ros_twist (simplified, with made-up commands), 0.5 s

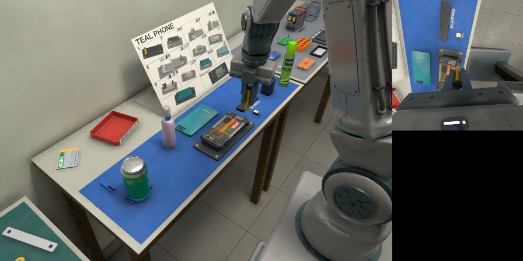R 382 -236 851, 0 1 -100, -99 -15 0, 14. Base. Camera 120 431 1359, 41 -62 -67, -84 -55 0

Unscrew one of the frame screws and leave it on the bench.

twist: {linear: {x: 0.000, y: 0.000, z: 0.000}, angular: {x: -0.02, y: -0.02, z: 2.25}}
gripper: {position: 0.000}
cmd_vel: {linear: {x: 0.000, y: 0.000}, angular: {z: 0.000}}
